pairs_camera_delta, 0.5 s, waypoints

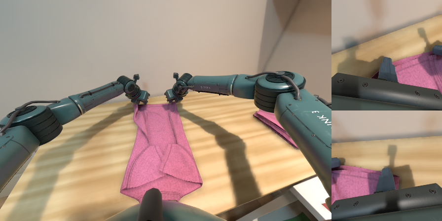R 29 -60 709, -26 30 92, 89 -29 35, 0. L -122 -52 701, 23 28 93, 93 22 -29, 0. Base. Camera 1204, 0 -78 -63

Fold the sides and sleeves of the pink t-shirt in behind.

R: position x=+1 y=-21 z=-36 rotation rx=-1.3 ry=+2.0 rz=+0.5 | L: position x=-2 y=-36 z=-30 rotation rx=-0.8 ry=-1.3 rz=-0.7 grip=+15
